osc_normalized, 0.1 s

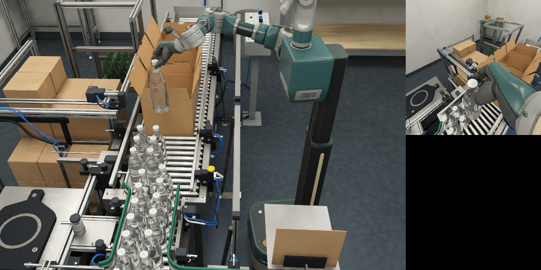R 637 -56 577, 59 20 -78, 34 -94 2, 18, tips 16 34 123, 20 68 125, 4 67 125, -12 63 121, -28 65 110. Base. Camera 522 1422 1436, -3 -76 -65, -100 7 -3

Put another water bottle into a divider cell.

[0.017, -0.146, 0.007, -0.006, 0.003, -0.104, 0.92, 0.000, 0.000, 0.000, 0.000, 0.000, 0.000, 0.000, 0.000, 0.000, 0.000, 0.000, 0.000, 0.000, 0.000, 0.000, 0.000, 0.000, 0.000]
